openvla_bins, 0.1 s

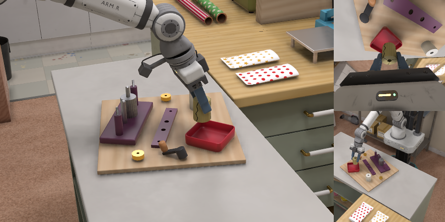R 82 -18 1308, 38 77 52, -31 -42 85, 40. Camera 708, -4 -88 -47

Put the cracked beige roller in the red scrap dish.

133 133 129 129 134 130 75
